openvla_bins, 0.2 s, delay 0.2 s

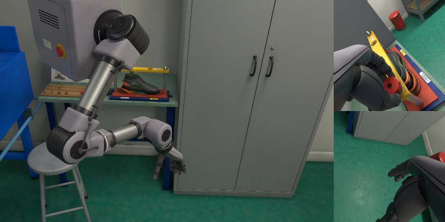R -9 242 1173, -17 95 26, 62 -10 78, 96, tips 15 -12 123, 26 105 124, 5 106 125, -16 106 122, -40 102 103. L -318 -288 1820, -5 85 52, -100 -8 5, 29, tips 16 -25 124, 22 -68 125, 5 -69 125, -12 -43 56, -28 -41 51. Base. Camera 1691, 4 -86 -51

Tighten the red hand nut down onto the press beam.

128 128 128 128 128 128 255 128 128 128 128 128 128 128 128 128 128 128 128 128 128 128 128 128 128 127 164 149 37 127 135 131 128 124 129 128 125 129 128 128 128 128 128 128 128 128 128
